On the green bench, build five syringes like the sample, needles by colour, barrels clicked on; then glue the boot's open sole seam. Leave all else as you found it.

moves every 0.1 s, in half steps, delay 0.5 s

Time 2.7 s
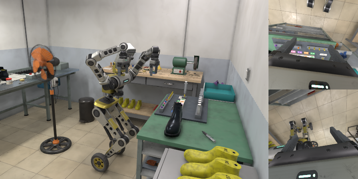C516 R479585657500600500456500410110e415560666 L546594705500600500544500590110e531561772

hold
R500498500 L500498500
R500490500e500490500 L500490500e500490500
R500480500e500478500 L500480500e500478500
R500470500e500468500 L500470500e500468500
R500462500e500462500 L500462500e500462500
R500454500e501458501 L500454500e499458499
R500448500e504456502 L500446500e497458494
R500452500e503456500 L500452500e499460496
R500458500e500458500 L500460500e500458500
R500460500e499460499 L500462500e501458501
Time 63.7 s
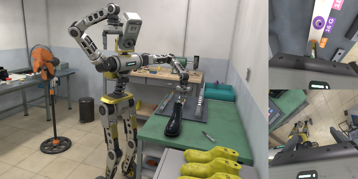C516 R468526562500600500433500426110e408502589 L607643670500600500406500535010e585561733

L500468500e494490508
L500482500e496490504
L500494500
hold
L500500500
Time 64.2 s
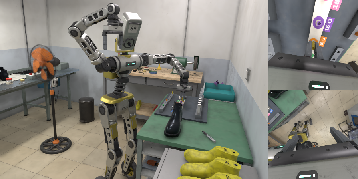C516 R468526562500600500433500426110e408501589 L607639670500600500406500535010e585560734

hold
hold
L499504501
L499506501
hold
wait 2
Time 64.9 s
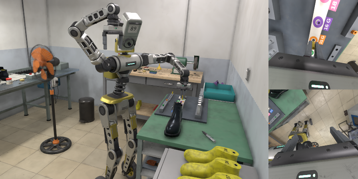C516 R468526562500600500433500426110e408502589 L607636670500600500406500535010e584559735

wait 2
L500516500
L500530500
L500532500
L500524500
L500516500
hold
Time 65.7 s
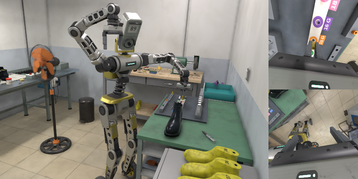C516 R468526562500600500433500426110e408502589 L607637671500600500406500535010e584559735

hold
hold
hold
L500500503500500500514
hold
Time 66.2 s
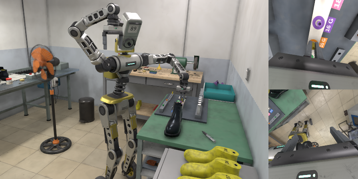C516 R468526562500600500433500426110e408502589 L607643671500600500406500535010e585560733

L500500500
hold
L500488500
L500470500
L480462496
L444468491
L416478490
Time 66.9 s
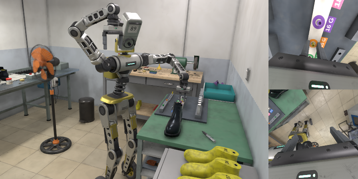C516 R468526562500600500433500426110e408502589 L607643671500600500406500535024e585560733

L403488488
L400494485
L402496486
L420500489e509496484
L449510492e511494482
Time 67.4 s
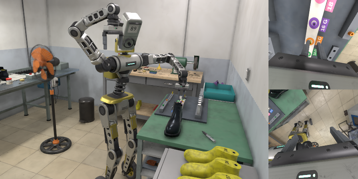C516 R468526562500600500433500426110e408502589 L601637670500600500406500535024e583559736

L476512494
L492508500
L499502501
hold
hold
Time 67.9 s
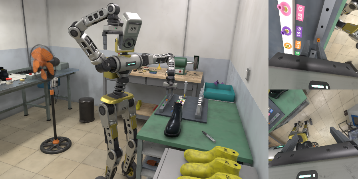C516 R468526562500600500433500426110e408501589 L576635667501600500406501535024e584560735

hold
L500514500
L500528500
L500522500
hold
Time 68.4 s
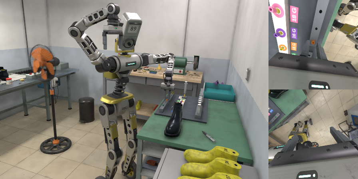C516 R468526562500600500433500426110e408502589 L573637666500600500406500535024e585559734

hold
L499500501500500500485
hold
L500500500
hold
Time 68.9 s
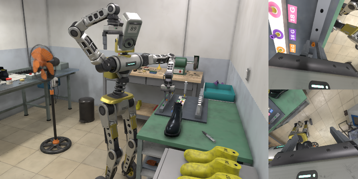C516 R468526562500600500433500426110e408502589 L573640666500600500406500535024e585560733

L500498500
L500490500500500500497
L500478500
L500458500
L506444500
L534454505
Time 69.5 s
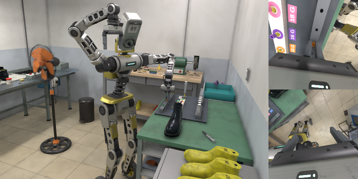C516 R468526562500600500433500426110e408502589 L573640666500600500406500535011e585560733

L565472509
L586488512
L591496512
L593500514
L587502513
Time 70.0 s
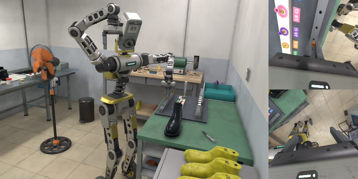C516 R468526562500600500433500426110e408502589 L574631666500600500406500535011e584559735

L573508510
L555514507
L530514503
L508510500
Le500494497
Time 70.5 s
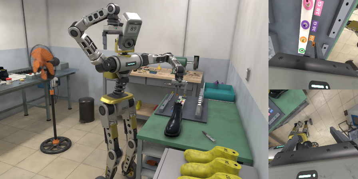C516 R468526562500600500433500426110e408502589 L598628670500600500406500535011e582559739

hold
L500500500
hold
hold
hold
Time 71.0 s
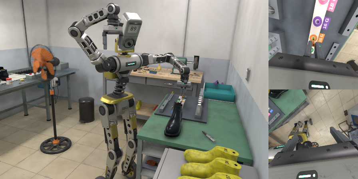C516 R468526562500600500433500426110e408502589 L607631671500600500406500535011e583559736

L500510500
L499520501
L499530501
L500534500
L500530500
L501520499
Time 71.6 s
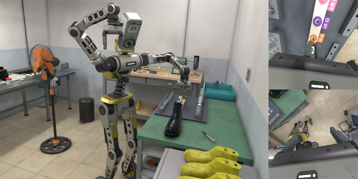C516 R468526562500600500433500426110e408501589 L607631671500600500406500535011e583558736

L500510500
L500504500
hold
hold
hold
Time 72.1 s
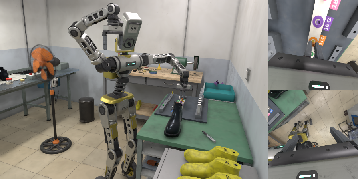C516 R468526562500600500433500426110e408501589 L607639671500600500406500535011e584559735

L500500500500500500513
hold
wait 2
L500490500
L500474500
L485468513
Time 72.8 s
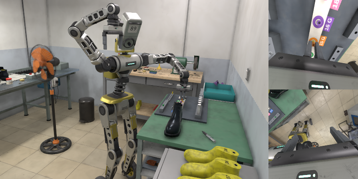C516 R468526562500600500433500426110e408501589 L607640671500600500406500535020e584560734

L461476538
L440488559
L432498571
L442504579
L460506590e405534571
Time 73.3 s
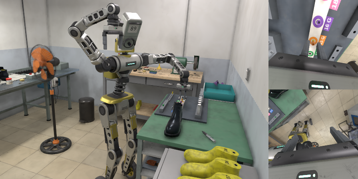C516 R468526562500600500433500426110e408501589 L607637671500600500406500535024e584559735

L482506597
L503506599
L517506603
L520506603e429512526
L522506599e441512518
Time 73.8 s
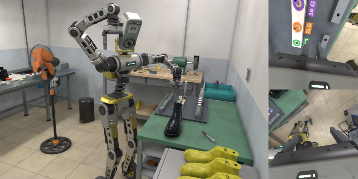C516 R468526562500600500433500426110e408501589 L593634687501600500406501535024e568564753

L520506595e448508514
L516508577e463504509
L510514547
L506514522
L502508509
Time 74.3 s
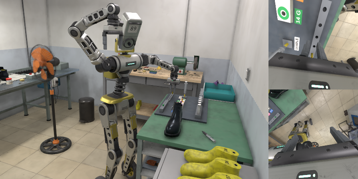C516 R468526562500600500433500426110e408502589 L594636714500600500406500535024e545570766

hold
hold
hold
hold
L501516499
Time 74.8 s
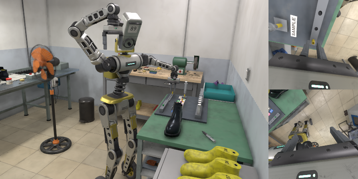C516 R468526562500600500433500426110e408502589 L597638730500600500406500535024e537571768

L499530499
L500522500
hold
L500500500
L500500500500500500484
hold
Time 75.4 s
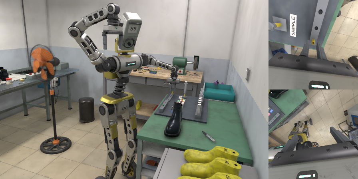C516 R468526562500600500433500426110e408502589 L597640731500600500406500535024e537571768

hold
hold
L500496500
L500478500
L500456497e491500502
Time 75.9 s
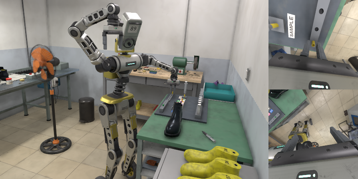C516 R468526562500600500433500426110e408501589 L597643731500600500406500535010e538571767

L505434485e500502500
L510424469e520496495
L520442442e549492488
L528468421e569492481
L533486408
L533494406
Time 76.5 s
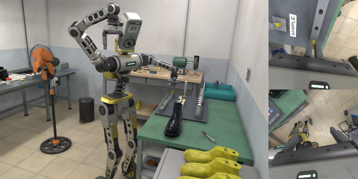C516 R468526562500600500433500426110e408502589 L598638731500600500406500535010e537571768

L533498406
L533500408
L530514411
L527530419
L520546447
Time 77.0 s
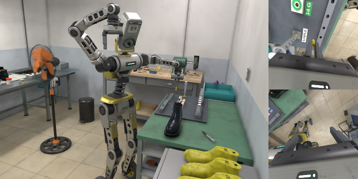C516 R468526562500600500433500426110e408501589 L603625714500600500406500535010e551568763

L511554474
L503540492
L501520499
hold
hold
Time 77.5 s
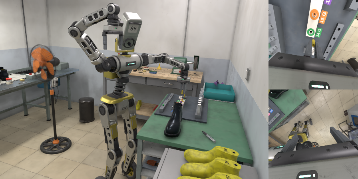C516 R468526562500600500433500426110e408501589 L612628690500600501406500535010e572562749

hold
hold
hold
hold
L499504501
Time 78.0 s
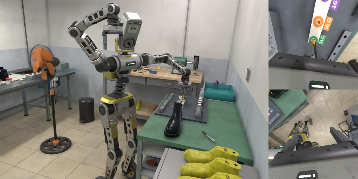C516 R468526562500600500433500426110e408501589 L613637686500600500406500535010e576562745

L499512501
L500520500
L500526500
L500530500
L500520500
hold
L500502500
hold
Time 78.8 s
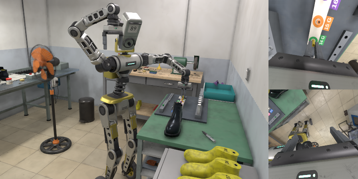C516 R468526562500600500433500426110e408501589 L613639686500600500406500535010e577562745

hold
L500502500500500500514
hold
hold
hold
L500490500
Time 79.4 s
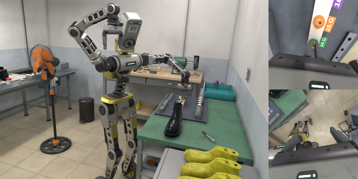C516 R468526562500600500433500426110e408501589 L613643686500600500406500535010e577562744

L500472500
L487460485
L461460460
L441472437
L428488425
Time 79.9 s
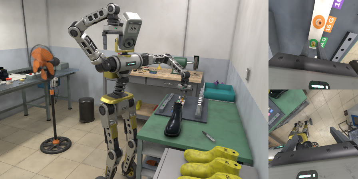C516 R468526562500600500433500426110e408501589 L613643686500600500406500535024e578562744

Re501500501 L421498421e535488452
L421500418
L424498418
L421502418
L419502419
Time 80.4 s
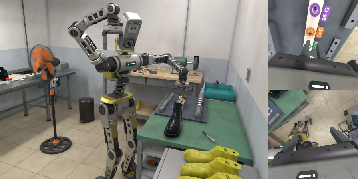C516 R468526562500600500433500426110e408501589 L604635677501600500406501535024e578561743

L419500419e535488399
L422498419
L424500421
L437506436
L460512458
